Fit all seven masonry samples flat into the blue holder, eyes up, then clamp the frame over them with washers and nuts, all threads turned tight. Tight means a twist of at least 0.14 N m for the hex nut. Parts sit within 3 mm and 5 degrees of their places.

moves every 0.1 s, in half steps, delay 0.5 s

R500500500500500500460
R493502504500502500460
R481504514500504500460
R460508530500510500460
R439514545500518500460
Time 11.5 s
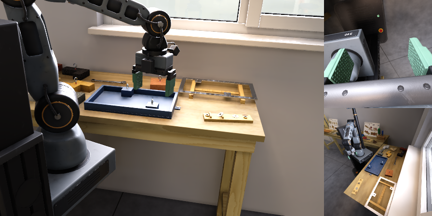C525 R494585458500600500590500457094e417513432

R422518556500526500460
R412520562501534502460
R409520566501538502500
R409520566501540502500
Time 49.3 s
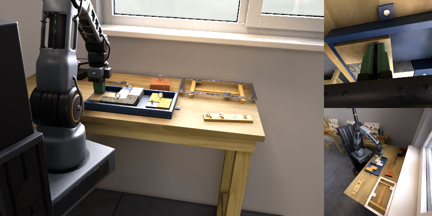C525 R438617530500600500515500599004e432516463

hold
hold
R500496500
R500486500e500486500
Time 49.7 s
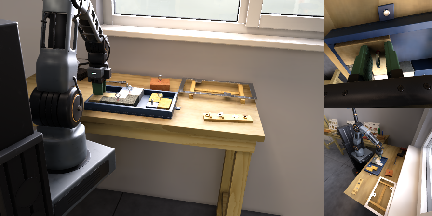C525 R438618530500600500515500599024e433516463

R500472500e500472500
R500460500e500462500
R500450500e500458496
R500450500e500456496
R502456499e501458497
R502462499e500460500
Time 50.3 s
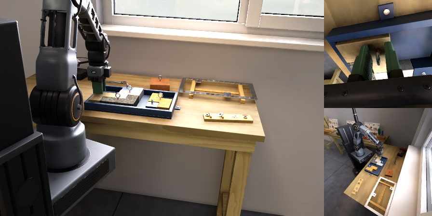C525 R438615530500600500515500599024e432515463

R500462500e501460502
R500458500e500460500
R500460500e500460500
R500460500e500460500
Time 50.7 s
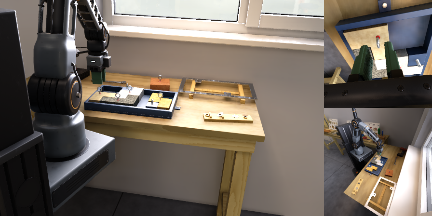C525 R438605530501600500515500599024e432506462

R500462500e501460502
R500460500e500460500
R499464498e501460502
R500474500e500464507
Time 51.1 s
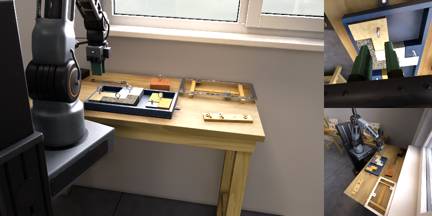C525 R438596530500600500515500599024e432498462

R500488500e500480507
hold
hold
hold
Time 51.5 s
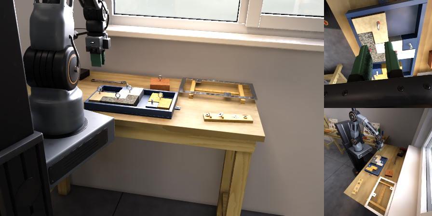C525 R438587530500600500515500599024e432489462

hold
hold
B500500505
B501500516
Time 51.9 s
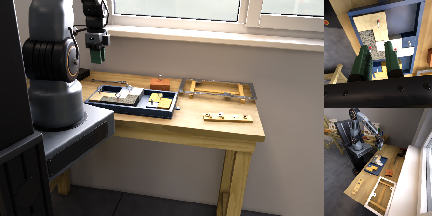C525 R438585530500600499515501599024e432484463

R500500500 B502500529
R498500501 B502500541
B502500550
B503500559
B503500566
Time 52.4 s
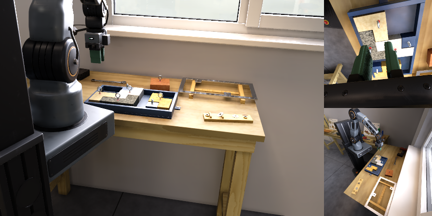C525 R437585530500600500514500599024e432484463

R500500500 B504500572
B504500575
B504500577
B504500577
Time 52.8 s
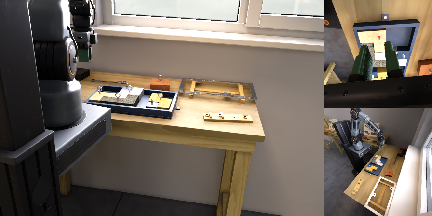C525 R423585532501600500501500600024e428484465

B504500576
B503500571
B503500564
B503500556
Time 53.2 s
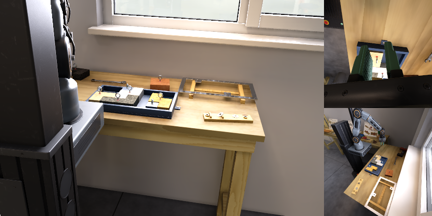C525 R400585531501600500479500598024e419484466

B503500548
B502500537
B501500526
B501500513
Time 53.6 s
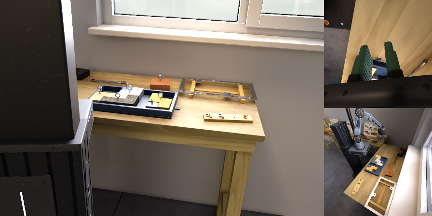C525 R377585524501600500458500591024e410484466

R502500502 B503500500
R502500502 B508500484
B516500468
R502500502 B524499453
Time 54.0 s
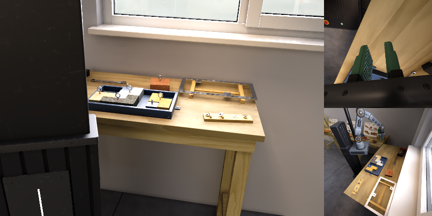C525 R364585518501600500446500584024e404484464

B531498442
R502500502 B535498435
B538498433
B538498432
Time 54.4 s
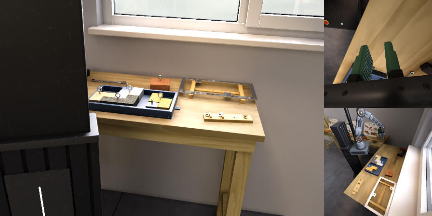C525 R364585520501600500446500584024e404484466

B536498435
R502500500 B532498442
B525499454
R500500498 B518499469
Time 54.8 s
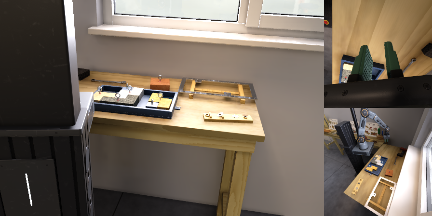C525 R381585544501600500464500593024e408484481

R497498497 B509500484
hold
R497498497
hold
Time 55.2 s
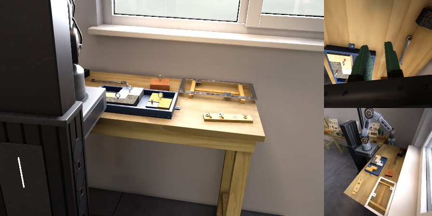C525 R401585566501600500482501598024e416484499

hold
hold
R501500502
R495506514500502500500
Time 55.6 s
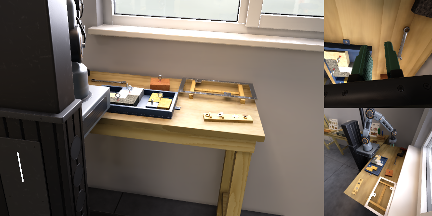C525 R405585569501600500486500599024e419484504

R491514527500506500500
R484526554500512500500
R478536577500518500500
R471542591500524500500
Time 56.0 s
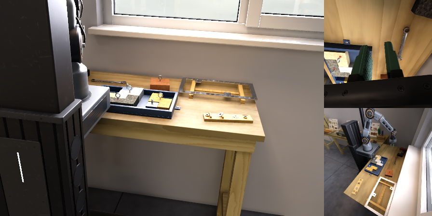C525 R405585569501600500486500599024e419484504

R469544596501528502500
R469546598502530501500
R469546598502530499500
R470546593502526499500
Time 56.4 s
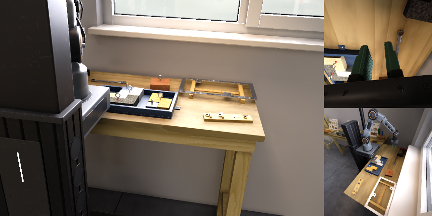C525 R403589578501600499493501600024e417487511

R476544584502522501500
R483536559502514501500
R490528532501508502500
R495514512
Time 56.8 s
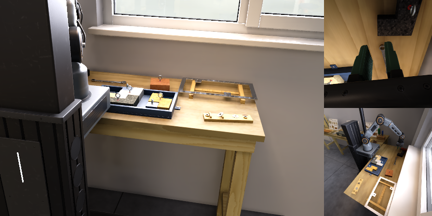C525 R396599599500600499514501599024e413500529

hold
R501498502502500499500
hold
R500500500
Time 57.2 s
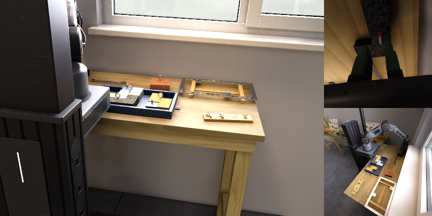C525 R391608614500600499527501596024e409516542

hold
hold
hold
R500508500
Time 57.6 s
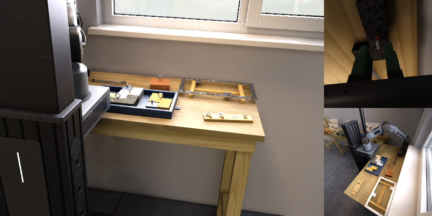C525 R391609615500600500528500596024e409518543

R500520500
R499534498
R501542498
R501538498
R500526500
R500512500
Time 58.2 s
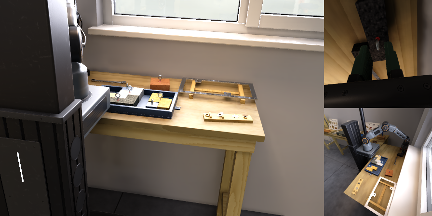C525 R391610615500600500528500596024e409519543

hold
hold
R500500500500500500476
R500500500
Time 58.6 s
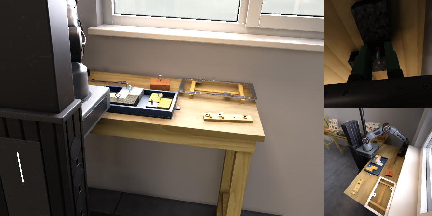C525 R391618615500600500528500596024e408522545

hold
hold
hold
hold
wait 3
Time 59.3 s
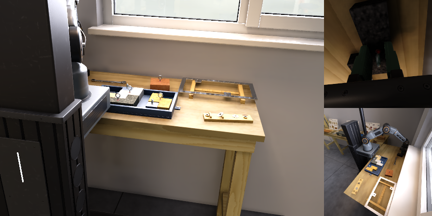C525 R391619615500600500528500596022e408523546

hold
R500482500
R500460500
R502426499
R509404493
R541416474500498500500
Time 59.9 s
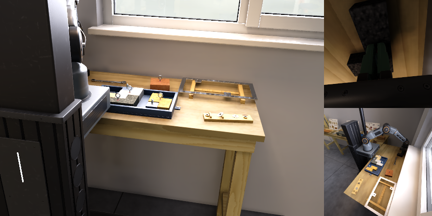C525 R391619615500600500528500596004e408523546

R573448451
R594476436500498500500
R600490433499496498500
R600498433498496499500
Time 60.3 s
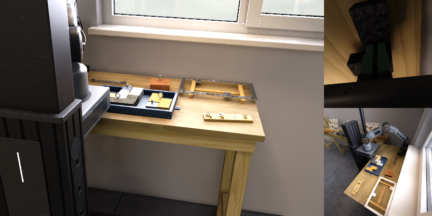C525 R391611615500600500528500596004e409519544

R602498432498496499500
R602498432
R601498430499496498500
R602498432500494500500
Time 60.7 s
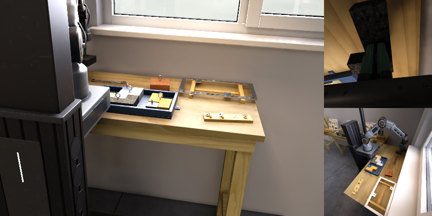C525 R405599606499600501527499596004e416504534

R602498432
R602498432498496499500
R602498432
R602498432499496498500
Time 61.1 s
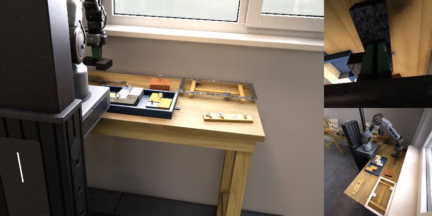C525 R427598591500600500524500597004e426496525

R604500432499496498500
R603500430499496498500
R602498432
R602498432499496498500
